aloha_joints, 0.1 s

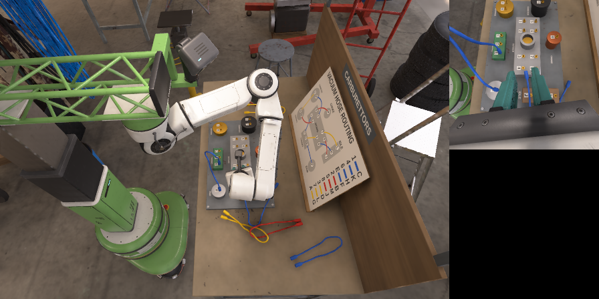R joints -26 100 116 127 -91 -105 -22, 592 -5 226, -2 68 -73, 98 16 13, 26. Torso joints 482. Base. Camera 592 -495 1125, -5 55 -84, 100 0 -7
[-0.452, 1.752, 2.018, 2.217, -1.589, -1.839, -0.380, 0.28, 0.482, 0.000, 0.000, 0.000]

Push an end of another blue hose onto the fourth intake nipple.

[-0.406, 1.781, 2.061, 2.210, -1.583, -1.842, -0.445, 0.28, 0.482, 0.000, 0.000, 0.000]
